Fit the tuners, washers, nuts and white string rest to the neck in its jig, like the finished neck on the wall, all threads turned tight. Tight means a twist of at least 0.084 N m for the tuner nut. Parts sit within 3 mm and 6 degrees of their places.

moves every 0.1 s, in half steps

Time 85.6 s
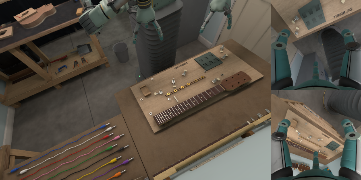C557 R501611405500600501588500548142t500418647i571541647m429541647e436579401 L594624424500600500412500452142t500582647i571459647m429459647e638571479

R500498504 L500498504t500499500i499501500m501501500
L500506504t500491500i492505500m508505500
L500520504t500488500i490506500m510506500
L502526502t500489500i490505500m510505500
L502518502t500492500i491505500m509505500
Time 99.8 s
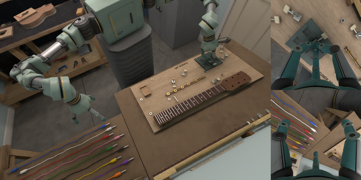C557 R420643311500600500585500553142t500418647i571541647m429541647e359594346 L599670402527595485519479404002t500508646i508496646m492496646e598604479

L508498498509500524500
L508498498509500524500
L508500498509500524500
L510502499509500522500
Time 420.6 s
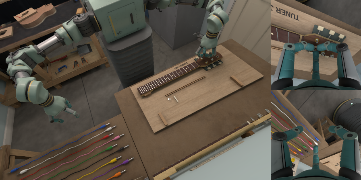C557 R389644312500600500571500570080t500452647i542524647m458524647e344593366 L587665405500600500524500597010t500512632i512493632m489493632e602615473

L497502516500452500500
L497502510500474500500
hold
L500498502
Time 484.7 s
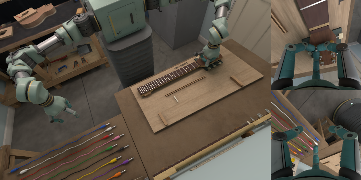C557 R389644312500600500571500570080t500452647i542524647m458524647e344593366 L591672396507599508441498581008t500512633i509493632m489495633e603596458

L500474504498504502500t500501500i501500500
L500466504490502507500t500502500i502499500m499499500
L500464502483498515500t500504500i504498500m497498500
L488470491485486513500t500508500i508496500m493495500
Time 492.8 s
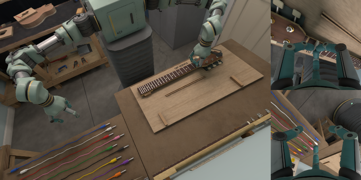C557 R389644312500600500571500570080t500452647i542524647m458524647e344593366 L574666392491599495489494401004t500509632i512493632m493497632e603608459

L534504548
L519504527
hold
hold
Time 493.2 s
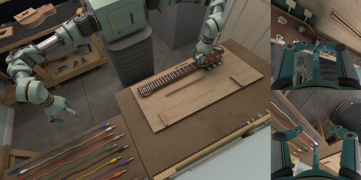C557 R389644312500600500571500570080t500452647i542524647m458524647e344593366 L577667396490599496489494401004t500509632i512493632m493497632e603607466

hold
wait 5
L498498500
hold
hold
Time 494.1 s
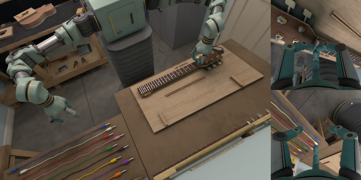C557 R389644312500600500571500570080t500452647i542524647m458524647e344593366 L577667396490599496489495401004t500509632i512493632m493497632e603607466

hold
L498506502498502500500
L496516500
L496520500498504500500
L498518500
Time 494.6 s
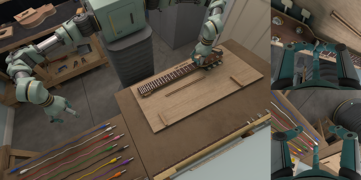C557 R389644312500600500571500570080t500452647i542524647m458524647e344593366 L576670395490599495488494401004t500509632i512493632m493497632e603608466

L500512502
L500508502
L496504502
L492502500
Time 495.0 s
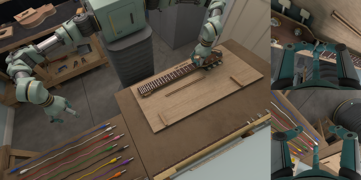C557 R389644312500600500571500570080t500452647i542524647m458524647e344593366 L576672395490599495487494401004t500509632i512493632m493497632e603609466

hold
L494502500500500498500
L496502502i495504498
L498504502502500498500i495504497m504501497
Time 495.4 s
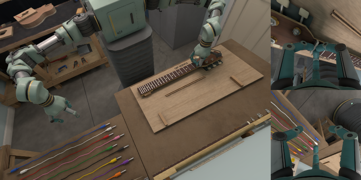C557 R389644312500600500571500570080t500452647i542524647m458524647e344593366 L576672395490599495487494401004t500508632i513493633m493497632e603610465

Lt500498499i494504497
Li493504496m505502497
Lt500498499
hold
hold
L500498502
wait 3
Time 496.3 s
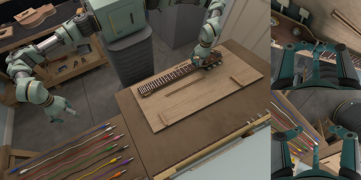C557 R389644312500600500571500570080t500452647i542524647m458524647e344593366 L576672395491599496487495401004t500508631i512493633m493497632e603610465

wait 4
Li495503497m503501498
Lt500500499i499501499m501500499
L498500500t500501500i501500500m499500500
Lt500503500i502499500m498499500
Lt500504500i503498500m497498500
Lt500505500i504498500m495497500
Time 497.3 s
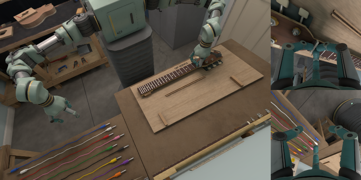C557 R389644312500600500571500570080t500452647i542524647m458524647e344593366 L576673395491599496487495401008t500511631i514492633m492496631e603610465

Lt500508501i508496500m489493501
Lt500507501i508495500m489493501
Li507496500m492495501
Lt500504501i503498500m495497501
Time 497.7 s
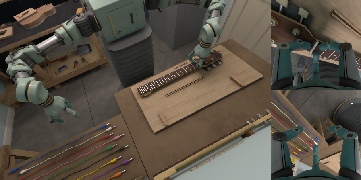C557 R389644312500600500571500570080t500452647i542524647m458524647e344593366 L575673395491599496487495401026t500518632i522488632m482490632e603610465

L500496502t500503501i498501500m497498501
L500488502m499499501
L500476502t500508501i501499500m494496501
L500458502t500513502i510494504m489493504
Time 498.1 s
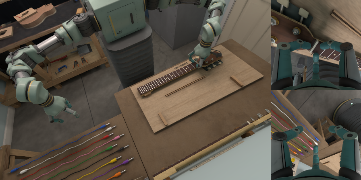C557 R389644312500600500571500570080t500452647i542524647m458524647e344593366 L575671395491599496487495401031t500522633i521488632m480488633e603609465

L500442508500500498500t500515506i512493507m487493507
L499424526500498496500t500510505m491495506
L500412548502498494500
L501406566504498492500t500501501
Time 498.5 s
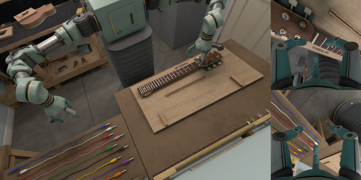C557 R389644312500600500571500570080t500452647i542524647m458524647e344593366 L576660398493600496488495401058t500537638i532482639m468482639e604604467

L502408576505498490500
L500416574505498490500
L501428566504498492500
L499448550504500494500t500502501
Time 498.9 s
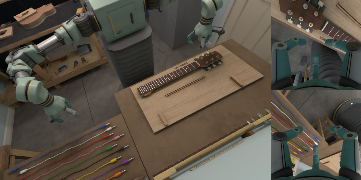C557 R389644312500600500571500570080t500452647i542524647m458524647e344593366 L576645410498600498489498401058t500536639i532481639m468481639e604597476

L500468534
L501484518502500498500t500501501
hold
hold
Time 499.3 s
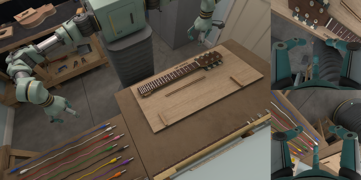C557 R389644312500600500571500570080t500452647i542524647m458524647e344593366 L576641415500600499489499401059t500538640i532481639m468481639e604595479

hold
hold
L520512497500488500500t500498498i496502494m504502494
L547528490500472500500t500488493i490506493m510506493
L577546482500454500500i490506494m510506494
